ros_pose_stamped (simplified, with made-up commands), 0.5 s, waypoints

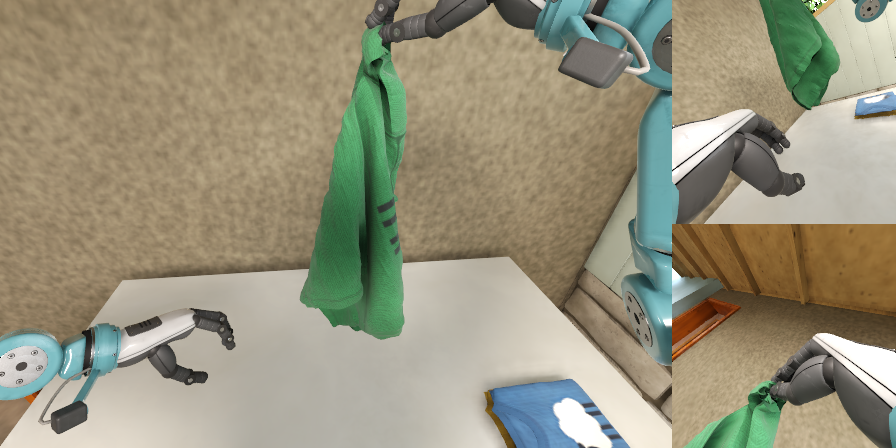R 469 -89 1504, 62 62 -47, 33 33 88, 0, tips 15 37 125, 22 49 125, 4 46 124. L 446 155 1055, 6 -48 -87, -69 61 -39, 43, tips 15 -18 124, 21 -76 125, 4 -76 125. Base. Head -6 32. Camera 126 -9 1491, 85 -9 -52, -10 -99 0
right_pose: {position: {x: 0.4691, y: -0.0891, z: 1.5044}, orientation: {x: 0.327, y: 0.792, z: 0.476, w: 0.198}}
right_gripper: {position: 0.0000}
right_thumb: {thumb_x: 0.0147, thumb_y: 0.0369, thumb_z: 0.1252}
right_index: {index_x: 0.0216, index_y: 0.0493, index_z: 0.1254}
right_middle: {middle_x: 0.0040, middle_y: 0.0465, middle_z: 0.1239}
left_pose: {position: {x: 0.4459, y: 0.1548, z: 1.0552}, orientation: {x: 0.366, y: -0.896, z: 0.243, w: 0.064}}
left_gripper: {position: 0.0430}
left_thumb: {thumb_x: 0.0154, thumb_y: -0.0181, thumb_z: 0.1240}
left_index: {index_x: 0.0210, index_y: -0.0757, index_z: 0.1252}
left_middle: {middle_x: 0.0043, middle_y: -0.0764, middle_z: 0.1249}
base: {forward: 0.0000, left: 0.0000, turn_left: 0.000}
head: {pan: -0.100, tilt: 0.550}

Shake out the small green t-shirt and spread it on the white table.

right_pose: {position: {x: 0.4697, y: -0.0908, z: 1.5109}, orientation: {x: 0.249, y: 0.820, z: 0.492, w: 0.150}}
right_gripper: {position: 0.0005}
right_thumb: {thumb_x: 0.0198, thumb_y: 0.0751, thumb_z: 0.1055}
right_index: {index_x: 0.0176, index_y: 0.0241, index_z: 0.1118}
right_middle: {middle_x: 0.0052, middle_y: 0.0372, middle_z: 0.1182}
left_pose: {position: {x: 0.4379, y: 0.1313, z: 1.0586}, orientation: {x: 0.427, y: -0.813, z: 0.359, w: 0.165}}
left_gripper: {position: 0.0443}
left_thumb: {thumb_x: 0.0155, thumb_y: -0.0171, thumb_z: 0.1240}
left_index: {index_x: 0.0210, index_y: -0.0760, index_z: 0.1252}
left_middle: {middle_x: 0.0043, middle_y: -0.0768, middle_z: 0.1249}
base: {forward: -0.0006, left: -0.0001, turn_left: 0.000}
